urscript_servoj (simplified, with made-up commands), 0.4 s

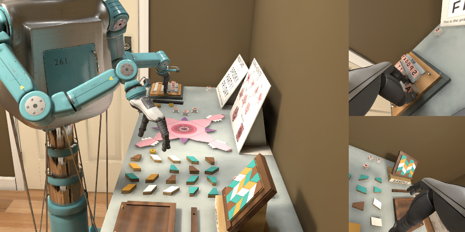R joints 46 -3 -58 91 3 -97 58, 478 50 197, 0 0 -100, 100 0 0, 96, tips 15 -12 123, 21 106 124, 4 106 125. L joints -34 20 81 69 10 -60 57, -173 733 43, 0 1 -100, 67 -74 0, 10, tips 16 -30 124, 16 -63 125, 7 -45 63. Torso joints 408. Base. Camera 1297 -698 733, -65 66 -38, 71 71 3
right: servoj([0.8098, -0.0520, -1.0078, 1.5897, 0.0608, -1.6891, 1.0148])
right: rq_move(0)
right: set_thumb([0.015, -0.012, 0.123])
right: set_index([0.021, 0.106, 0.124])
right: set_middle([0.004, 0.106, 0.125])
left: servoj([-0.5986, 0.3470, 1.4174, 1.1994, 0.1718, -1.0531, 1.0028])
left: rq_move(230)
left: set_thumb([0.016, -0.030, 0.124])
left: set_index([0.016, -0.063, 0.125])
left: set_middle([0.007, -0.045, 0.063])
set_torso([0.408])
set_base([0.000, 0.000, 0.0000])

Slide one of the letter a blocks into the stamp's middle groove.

left: servoj([-0.6156, 0.4264, 1.4399, 1.0396, 0.2147, -0.9785, 0.9544])
left: rq_move(225)
left: set_thumb([0.017, -0.028, 0.124])
left: set_index([0.016, -0.065, 0.125])
set_base([0.000, 0.000, 0.0001])
